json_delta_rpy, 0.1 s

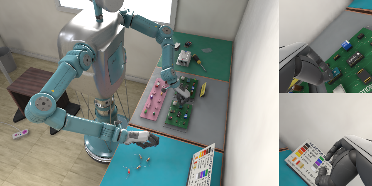R 482 -410 161, 61 10 -79, 78 14 61, 10, tips 17 29 107, 18 65 108, 6 43 74. L 547 6 32, 2 0 -100, -100 1 -2, 0, tips 15 -40 124, 17 -51 126, 7 -43 68. Base. Camera 594 -904 1020, -23 66 -72, 94 33 0

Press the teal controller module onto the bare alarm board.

{"left": {"position": {"x": -0.3, "y": 0.1, "z": -2.1}, "thumb": {"thumb_x": -0.1, "thumb_y": -1.9, "thumb_z": -0.5}}}
